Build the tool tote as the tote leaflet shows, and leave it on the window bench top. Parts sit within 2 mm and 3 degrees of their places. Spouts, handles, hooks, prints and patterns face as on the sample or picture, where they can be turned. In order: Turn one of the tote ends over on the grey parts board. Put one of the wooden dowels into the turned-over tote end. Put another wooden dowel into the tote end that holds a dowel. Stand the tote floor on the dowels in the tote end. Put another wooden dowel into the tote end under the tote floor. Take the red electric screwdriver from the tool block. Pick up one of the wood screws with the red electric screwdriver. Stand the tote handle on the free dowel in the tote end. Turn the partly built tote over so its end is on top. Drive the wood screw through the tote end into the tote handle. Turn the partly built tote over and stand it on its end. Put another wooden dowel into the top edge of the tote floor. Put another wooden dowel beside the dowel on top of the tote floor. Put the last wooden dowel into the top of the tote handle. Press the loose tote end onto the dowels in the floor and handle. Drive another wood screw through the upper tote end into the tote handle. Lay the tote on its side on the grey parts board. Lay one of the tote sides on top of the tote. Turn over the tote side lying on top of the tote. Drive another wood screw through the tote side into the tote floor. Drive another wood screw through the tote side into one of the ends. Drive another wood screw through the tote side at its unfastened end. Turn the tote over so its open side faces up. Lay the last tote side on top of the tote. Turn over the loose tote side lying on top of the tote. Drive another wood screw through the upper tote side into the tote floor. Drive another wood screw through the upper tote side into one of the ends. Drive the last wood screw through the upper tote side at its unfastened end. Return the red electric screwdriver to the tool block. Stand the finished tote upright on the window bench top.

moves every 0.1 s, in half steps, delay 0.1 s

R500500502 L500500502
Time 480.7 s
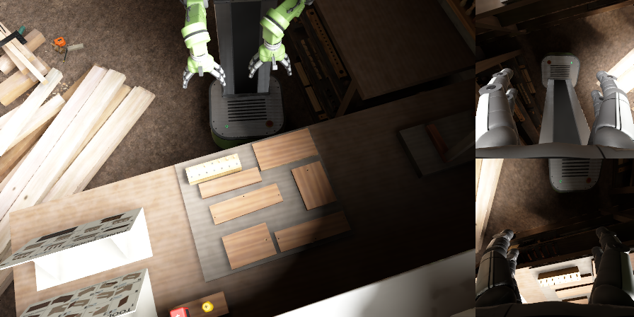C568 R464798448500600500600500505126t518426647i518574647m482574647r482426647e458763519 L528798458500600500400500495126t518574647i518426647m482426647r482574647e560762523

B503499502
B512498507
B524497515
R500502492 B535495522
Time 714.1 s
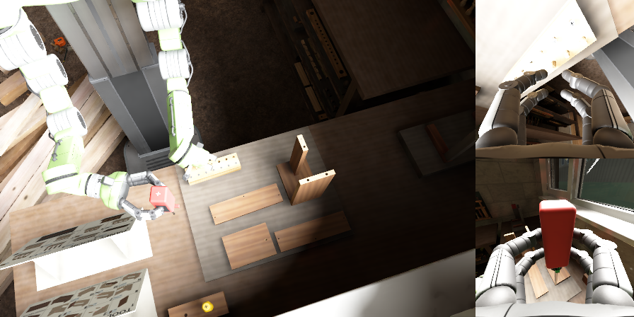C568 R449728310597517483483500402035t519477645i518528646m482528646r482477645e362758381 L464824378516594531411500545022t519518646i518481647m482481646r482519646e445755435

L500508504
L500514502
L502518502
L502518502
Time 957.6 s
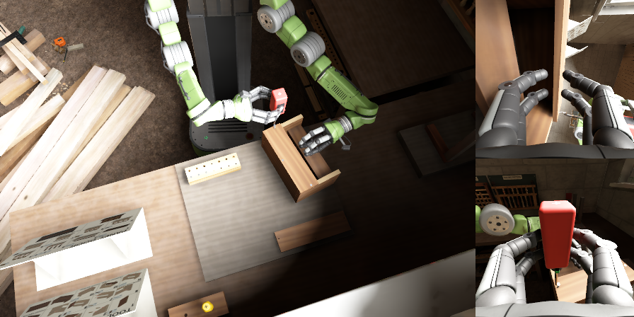C568 R529768404596516521521501402034t518477645i518528647m482528646r482477644e442778460 L558812382414524455479403489023t518519647i518481646m482481647r482519646e560774464

R502496500
hold
hold
hold
R498496502
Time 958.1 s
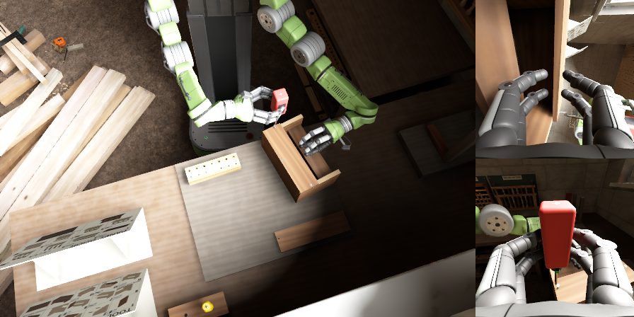C568 R530768403596516521521501402034t518477645i518528647m482528646r482477644e442778460 L558812382414524455479403489023t518519647i518481646m482481647r482519646e560774464

R498494502
R498490502
R496490502
R496494502498500500500
R496500502
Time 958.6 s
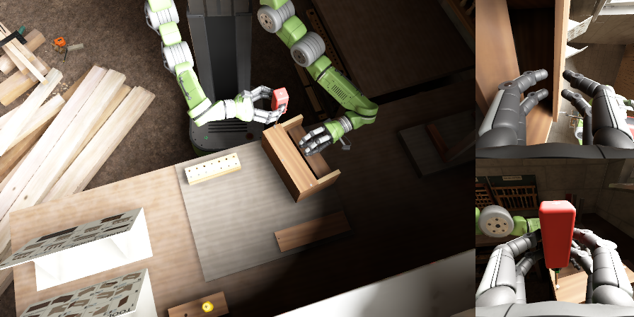C568 R530767403596516521521501402034t518477645i518528647m482528646r482477644e442777460 L558812382414524455479403489023t518519647i518481646m482481647r482519646e560774464

R498502502
R498502502
hold
hold
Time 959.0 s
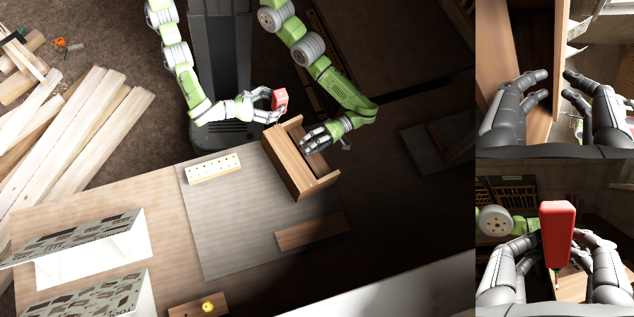C568 R530767403596516521521500402034t518477645i518528647m482528646r482477644e442777460 L558812382414524455479403489023t518519647i518481646m482481647r482519646e560774464

R496498504
hold
hold
hold
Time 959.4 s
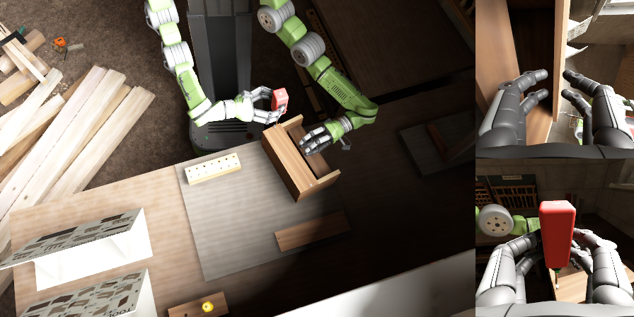C568 R530768403596516521521500402034t518477645i518528647m482528646r482477644e442778460 L558812382414524455479403489023t518519647i518481646m482481647r482519646e560774464

R496506502
R496512502
R496516502
R496518502
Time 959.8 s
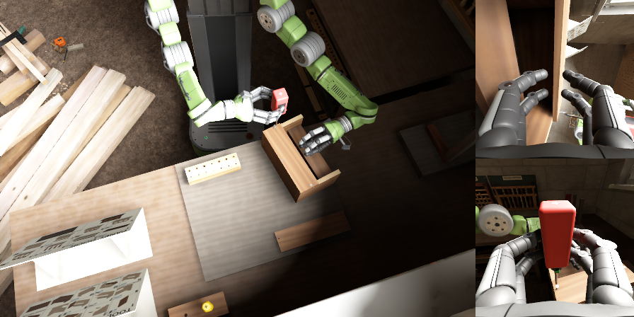C568 R530768403597515521521499402034t518477645i518528647m482528646r482477644e442778460 L558812382414524455479403489023t518519647i518481646m482481647r482519646e560774464

R498518500
R498506500
R496500502
R496502504
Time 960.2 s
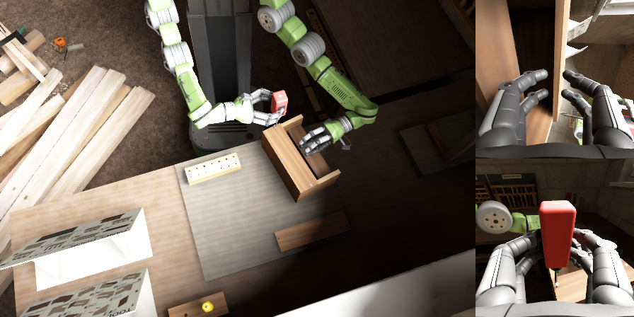C568 R530771403596516521521500402034t518477645i518528647m482528646r482477645e442778460 L558812382414524455479403489023t518519647i518481646m482481647r482519646e560774464

hold
hold
hold
hold
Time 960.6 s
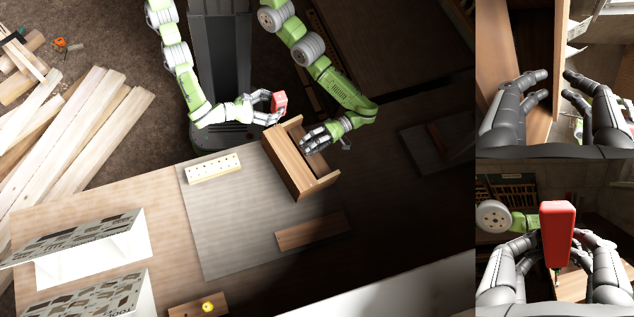C568 R530771403596516521521500402034t518477645i518528647m482528646r482477645e442779460 L558812382414524455479403489023t518519647i518481646m482481647r482519646e560774464

hold
R496498502
hold
hold
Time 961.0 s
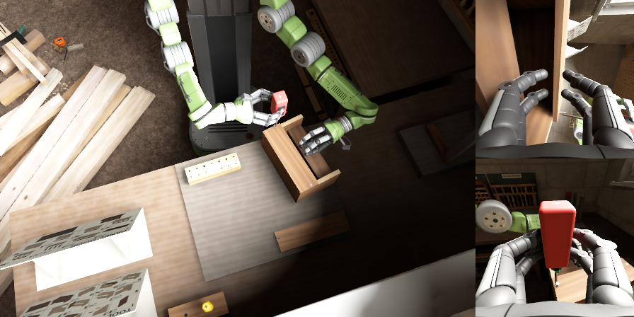C568 R530771403596516521521500402034t518477645i518528647m482528646r482477645e442779460 L558812382414524455479403489023t518519647i518481646m482481647r482519646e560774464

hold
hold
R496498500
hold
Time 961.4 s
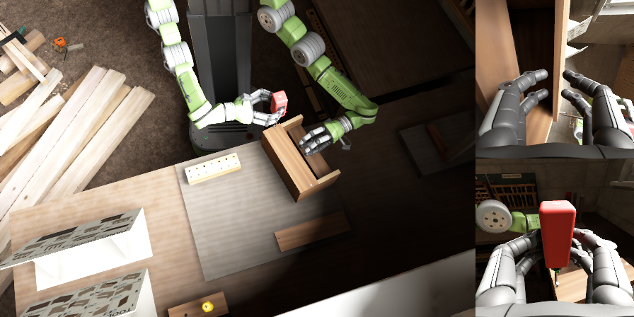C568 R530772403596516521521500402034t518477645i518528647m482528646r482477645e442779460 L558812382414524455479403489023t518519647i518481646m482481647r482519646e560774464

hold
hold
R496502504
R494508504
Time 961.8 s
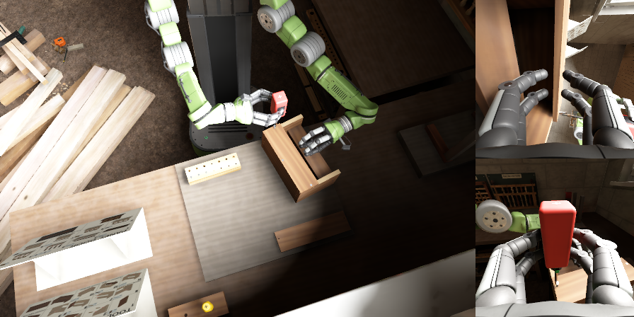C568 R529772403596516521521500402034t518477645i518528647m482528646r482477645e442779460 L558812382414524455479403489023t518519647i518481646m482481647r482519646e560774464

R494516504
R496522502
hold
hold
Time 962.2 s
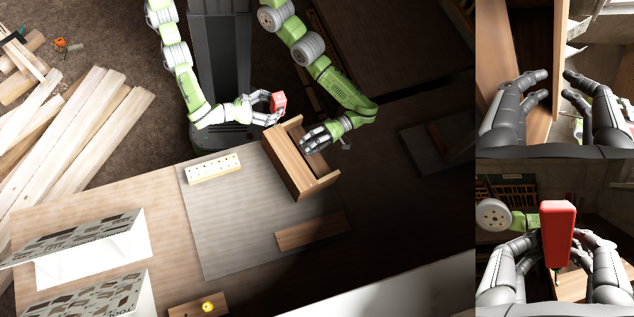C568 R529772404597515521521499402034t518477645i518528647m482528646r482477644e442779461 L558812383414524455479403489023t518519647i518481646m482481647r482519646e560774464

R498522500
Rr500548469
hold
hold
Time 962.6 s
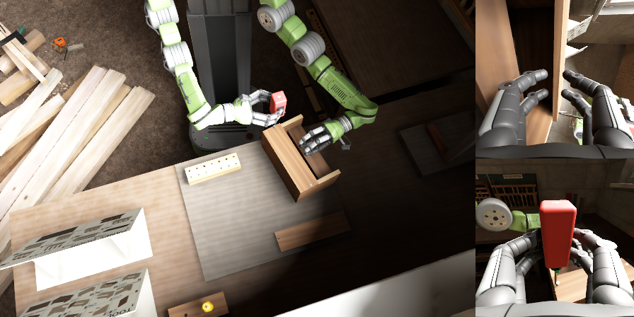C568 R529772403597515522522499402034t519478645i518528647m482528646r482477644e442779460 L558812382414524455479403489023t518519647i518481646m482481647r482519646e560774463

hold
hold
hold
hold
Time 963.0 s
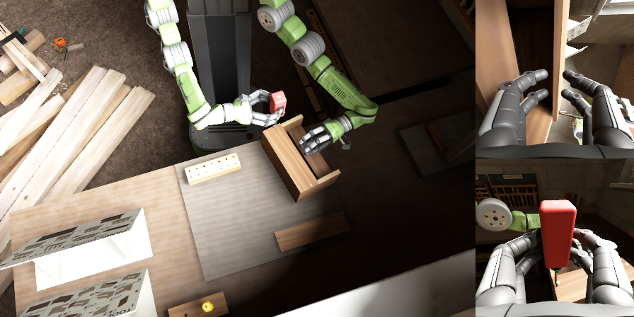C568 R529772403597514521522499402034t519478645i518528647m482528646r482477644e442779460 L558812382414524455479403489023t518519647i518481646m482481647r482519646e560774463

R498528502
R498532502
R498536502
R500538502
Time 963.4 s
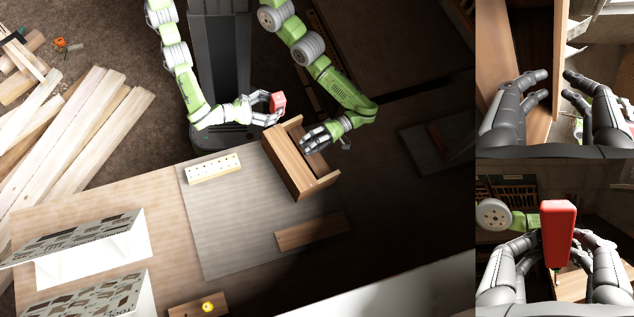C568 R529772403597514521522499402034t519478645i518528647m482528646r482477644e442779460 L558811383414524455479403489023t518519647i518481646m482481647r482519646e560774463

hold
R500540500
R500540500
hold
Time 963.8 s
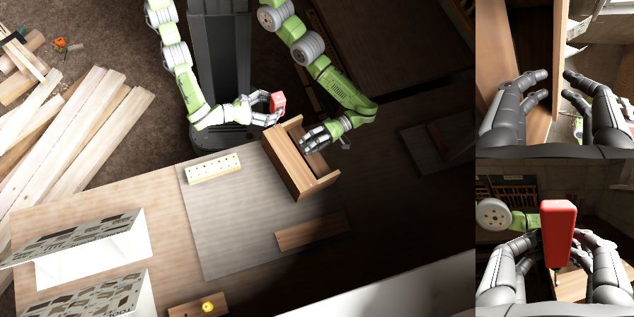C568 R529773403597513521522499402034t519478645i518528647m482528646r482477644e442779460 L558811383414524455479403489023t518519647i518481646m482481647r482519646e560774463

R500540502
hold
hold
hold
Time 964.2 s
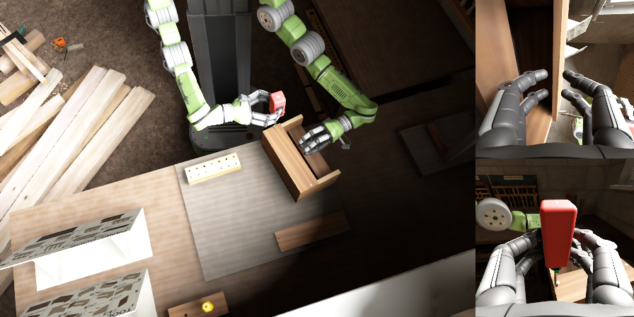C568 R528773403597513522522498402034t519478645i518528647m482528646r482477644e442779460 L558811383414524455479403489023t518519647i518481646m482481647r482519646e560774463

hold
hold
hold
hold
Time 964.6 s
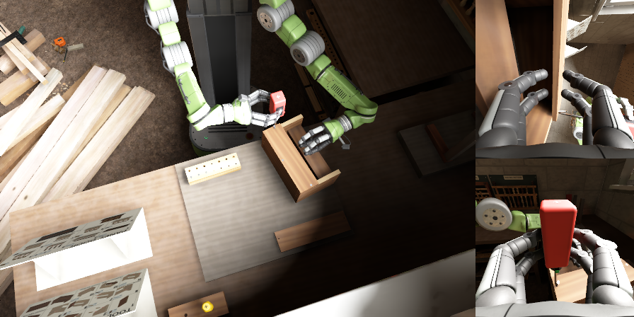C568 R528773403597513521522498402034t519478645i518528647m482528646r482477644e442779460 L558811383414524455479403489023t518519647i518481646m482481647r482519646e560774463

R502542502
hold
R502542500502500508500
R500542500
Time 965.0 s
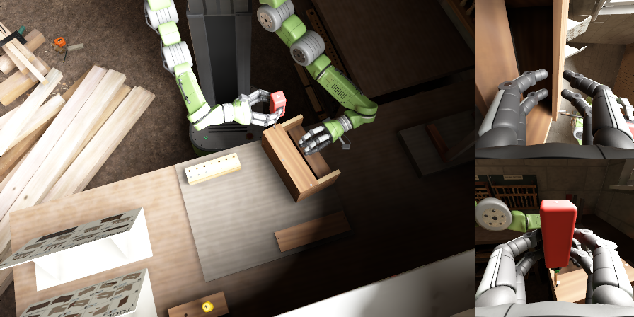C568 R529773404597513521522498402034t519478645i518528647m482528646r482477644e442779460 L558811383414524455479403489023t518519647i518481646m482481647r482519646e560774463

hold
hold
hold
hold
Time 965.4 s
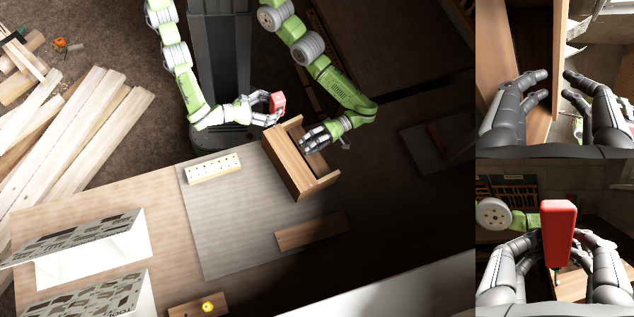C568 R528773403597514522522499402034t519478645i518528647m482528646r482477644e442779460 L558811383414524455479403489023t518519647i518481646m482481647r482519646e560774463

hold
hold
hold
hold
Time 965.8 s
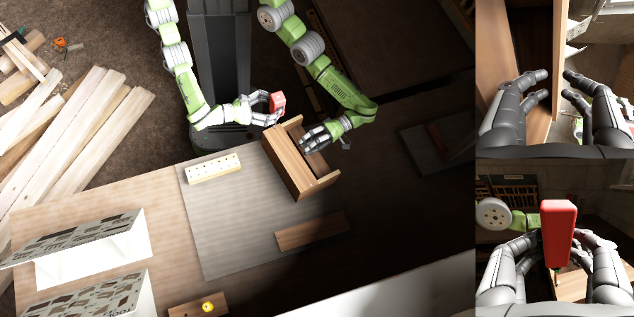C568 R528773403597514522522498402034t519478645i518528647m482528646r482477644e442779460 L558811383414524455479403489023t518519647i518481646m482481647r482519646e560774463

hold
R502544502
hold
hold
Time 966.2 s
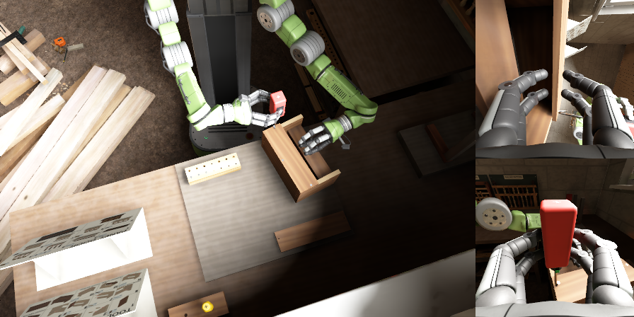C568 R529773403597514522522498402034t519478644i518528647m482528647r482477644e442779460 L558811383414524455479403489023t518519647i518481646m482481647r482519646e560774463

hold
hold
hold
R500542500
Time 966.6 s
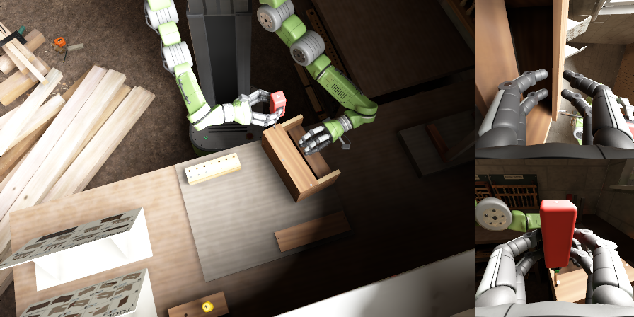C568 R529773404597514522522498402034t519478645i518528647m482528646r482477644e442779460 L558811383414524455479403489023t518519647i518481646m482481647r482519646e560774463

R500542500
hold
hold
hold
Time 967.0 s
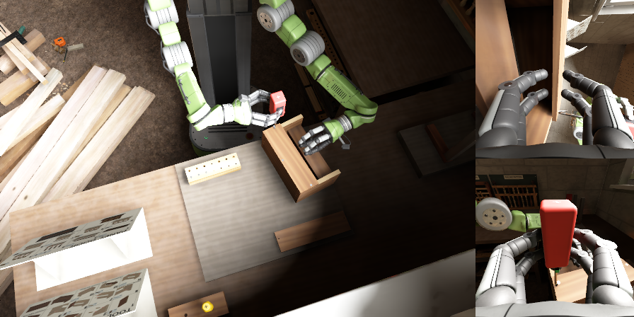C568 R528773403597514522522499402034t519478645i518528647m482528646r482477644e442779460 L558811383414524455479403489023t518519647i518481646m482481647r482519646e560774463

hold
R502542502
hold
hold
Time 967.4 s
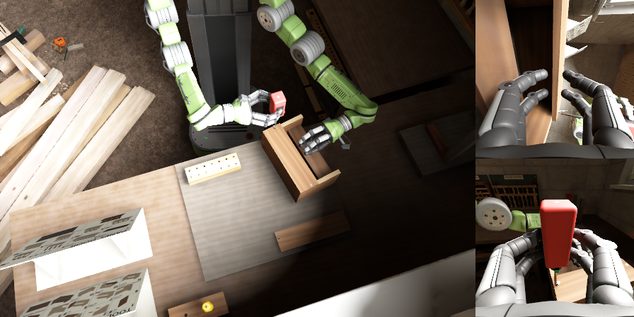C568 R528773403597514522522499402034t519478645i518528647m482528646r482477644e442779460 L558811383414524455479403489023t518519647i518481646m482481647r482519646e560774463

hold
R500544502
hold
hold
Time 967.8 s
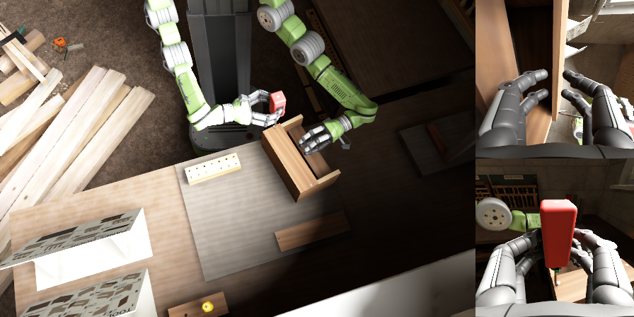C568 R528773404597514522522498402034t519478645i518528647m482528646r482477644e442779460 L558811383414524455479403489023t518519647i518481646m482481647r482519646e560774463

hold
hold
hold
R502544500
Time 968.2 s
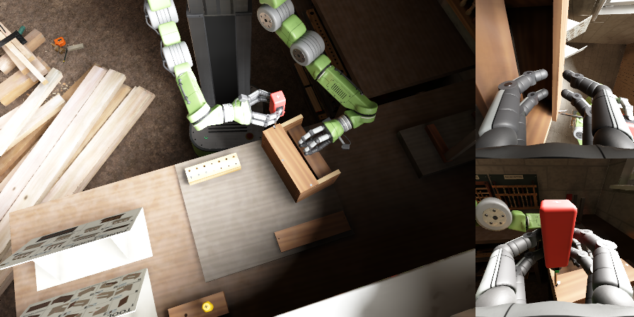C568 R528773404597514522522498402034t519478645i518528647m482528646r482477644e442779460 L558811383414524455479403489023t518519647i518481646m482481647r482519646e560774463

hold
hold
hold
hold
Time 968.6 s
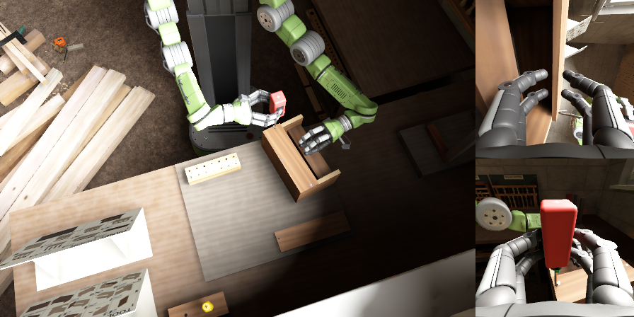C568 R528773403597514522522498402034t519478644i518528647m482528647r482478644e442779460 L558811383414524455479403489023t518519647i518481646m482481647r482519646e560774463

hold
hold
hold
hold
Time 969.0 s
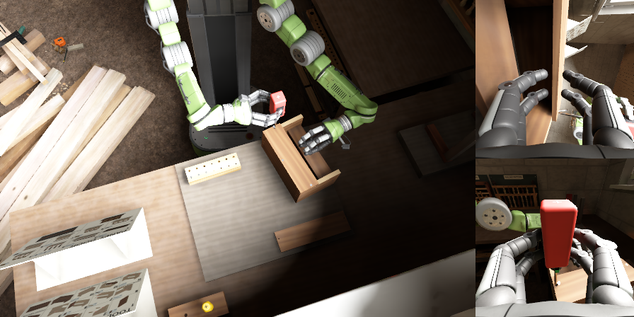C568 R529773403597514522522498402034t519478644i518528647m482528647r482478644e442779460 L558811383414524455479403489023t518519647i518481646m482481647r482519646e560774463

hold
hold
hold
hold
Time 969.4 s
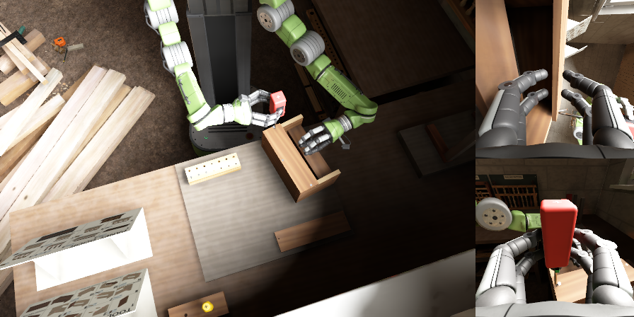C568 R528773403597514522522498402034t519478644i518528647m482528647r482477644e442779460 L558811383414524455479403489023t518519647i518481646m482481647r482519646e560774463

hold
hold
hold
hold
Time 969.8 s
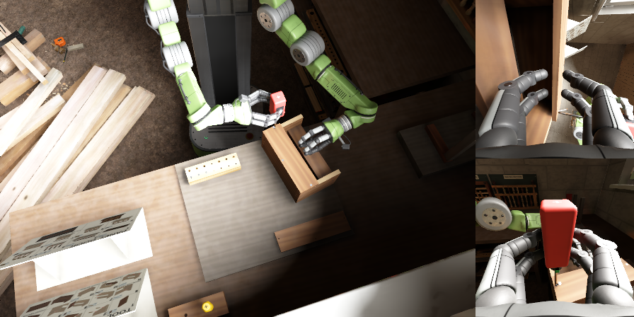C568 R528773403597514522522499402034t519478644i518528647m482528647r482478644e442779460 L558811383414524455479403489023t518519647i518481646m482481647r482519646e560774463

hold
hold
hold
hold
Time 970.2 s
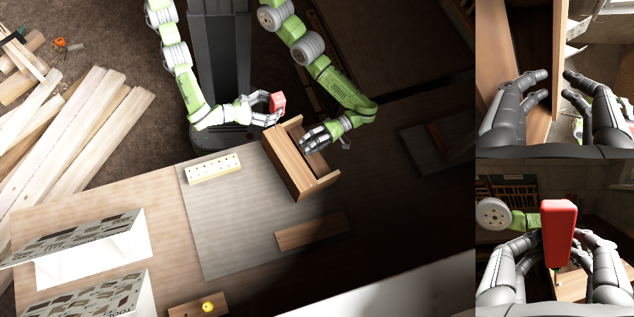C568 R528773403597514522522498402034t519478644i518528647m482528647r482478644e442779460 L558811383414524455479403489023t518519647i518481646m482481647r482519646e560774463

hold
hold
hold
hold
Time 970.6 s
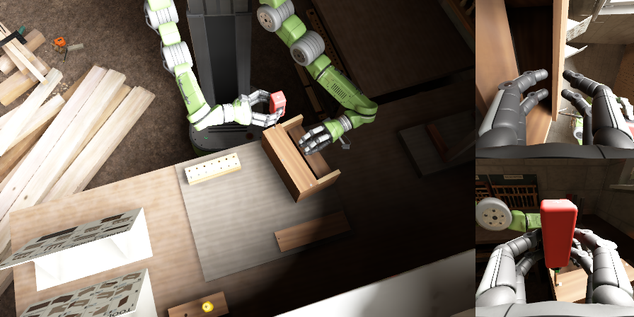C568 R528773403597514522522498402034t519478644i518528647m482528646r482477644e442779460 L558811383414524455479403489023t518519647i518481646m482481647r482519646e560774463

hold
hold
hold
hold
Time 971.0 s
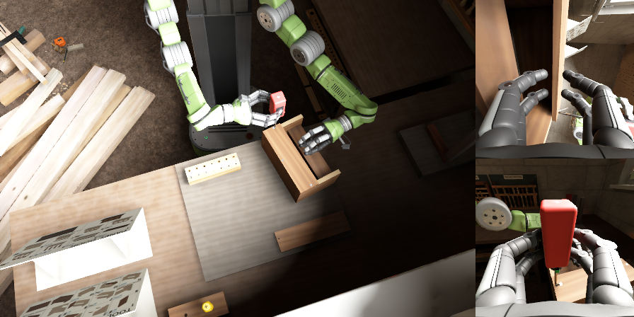C568 R528773403597514522522498402034t519478644i518528647m482528647r482477644e442779460 L558811383414524455479403489023t518519647i518481646m482481647r482519646e560774463

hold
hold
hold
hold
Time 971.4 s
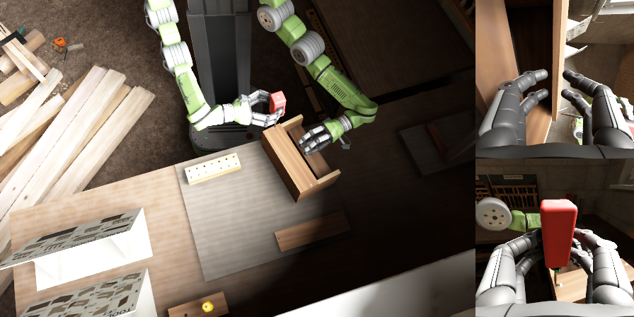C568 R528773403597514521522498402034t519478644i518528647m482528647r482478644e442779460 L558811383414524455479403489023t518519647i518481646m482481647r482519646e560774463

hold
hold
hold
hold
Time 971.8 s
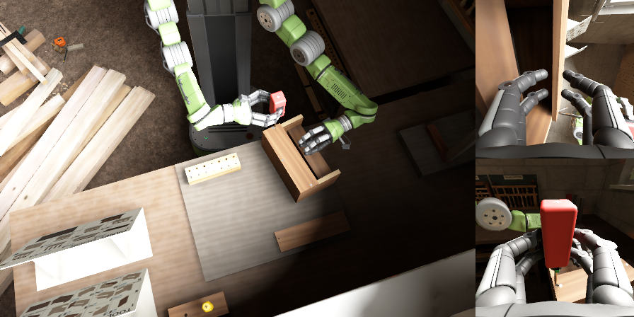C568 R528773403597514522522498402034t519478644i518528647m482528646r482477644e442779460 L558811383414524455479403489023t518519647i518481646m482481647r482519646e560774463

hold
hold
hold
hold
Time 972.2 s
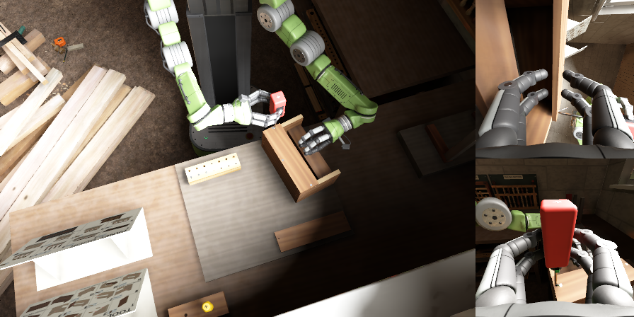C568 R528773403597514521522498402034t519478644i518528647m482528647r482477644e442779460 L558811383414524455479403489023t518519647i518481646m482481647r482519646e560774463

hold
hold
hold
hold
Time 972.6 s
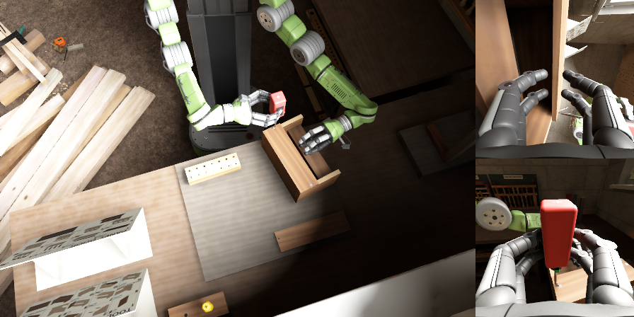C568 R529773403597514521522498402034t519478644i518528647m482528647r482477644e442779460 L558811383414524455479403489023t518519647i518481646m482481647r482519646e560774463

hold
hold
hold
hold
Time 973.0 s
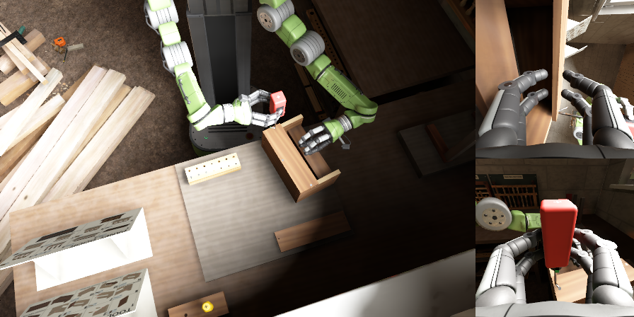C568 R529773403597514521522498402034t519478644i518528647m482528647r482477644e442779460 L558811383414524455479403489023t518519647i518481646m482481647r482519646e560774463

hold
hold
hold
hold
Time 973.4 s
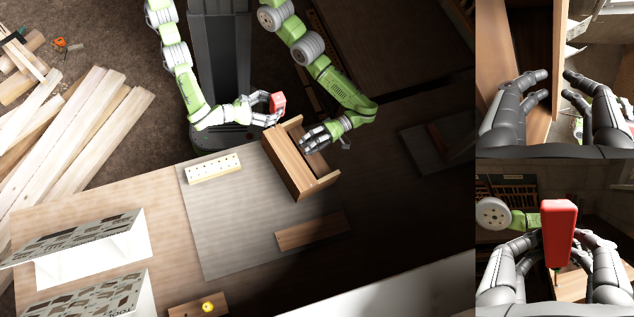C568 R529773403597514522522498402034t519478644i518529647m482528647r482478644e442779460 L558811383414524455479403489023t518519647i518481646m482481647r482519646e560774463

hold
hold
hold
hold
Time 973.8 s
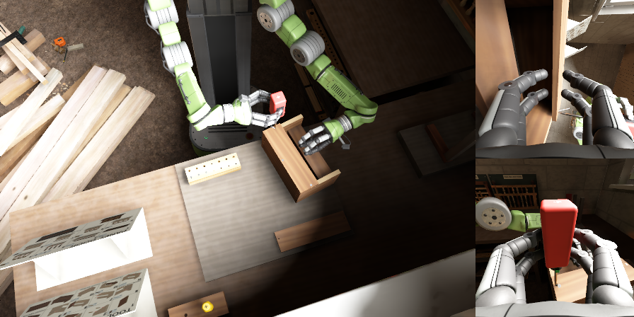C568 R529773403597514521522498402034t519478644i518529647m482528647r482478644e442779460 L558811383414524455479403489023t518519647i518481646m482481647r482519646e560774463

R500538502
R500532504502500506500
R498522504500500504500
R498510504500500502500
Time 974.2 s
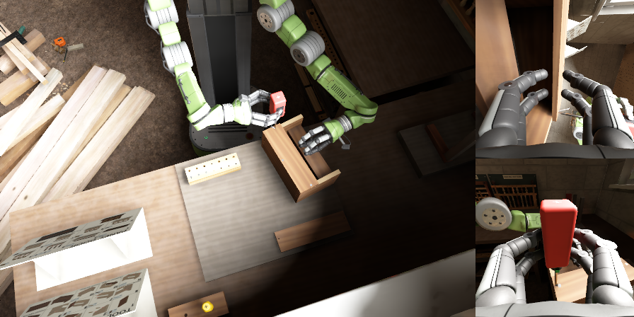C568 R529773403597514521522499402034t519478644i518528647m482528647r482478644e442779460 L558811383414524455479403489023t518519647i518481646m482481647r482519646e560774463

R498504502
R498502502500498500500
R498500504
R496500504498500500500
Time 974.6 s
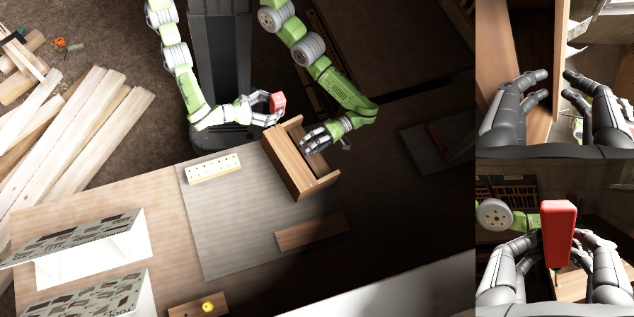C568 R529773403597513522522499403034t518478644i518528647m482528647r482478644e442780461 L558812382414524455479403489023t518519647i518481646m482481647r482519646e560774463

hold
hold
hold
R498498502
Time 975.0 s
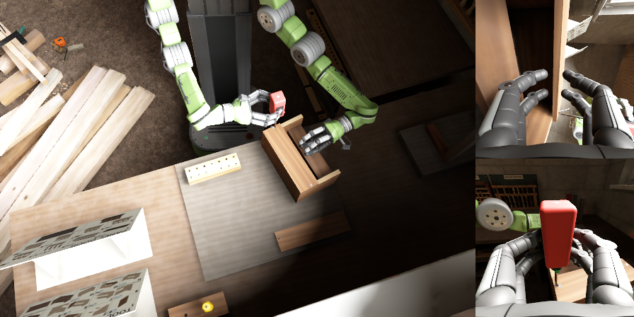C568 R528773404597514522522498402034t518478644i518528647m482528647r482478644e441780461 L558812382414524455479403489023t518519647i518481646m482481647r482519646e560774464

R498496502
R498490502
R498482502
R498472502
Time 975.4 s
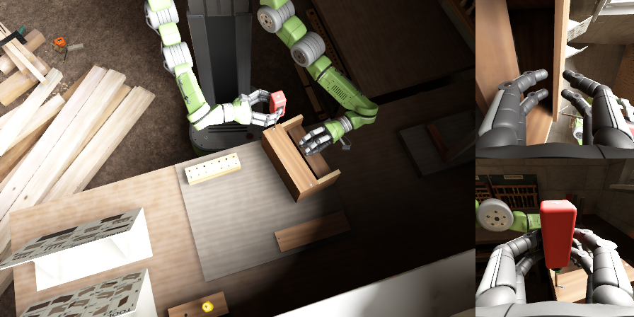C568 R529772403597514522522499402034t518478644i518528647m482528647r482478644e441779461 L558812382414524455479403489023t518519647i518481646m482481647r482519646e560774464

R496468504
R496464504
R498464504
R498472502
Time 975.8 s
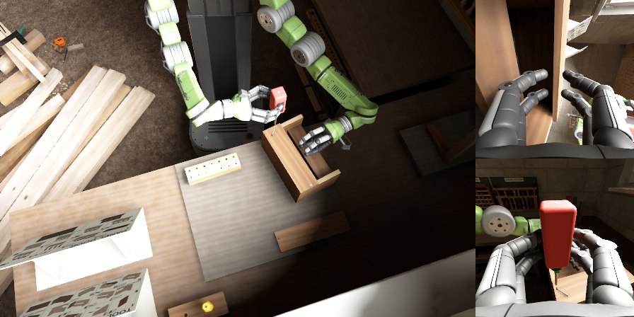C568 R528765404597514522522498402034t518478644i518528647m482528647r482478644e442778460 L558812382414524455479403489023t518519647i518481646m482481647r482519646e560774464

R498482502
hold
hold
hold
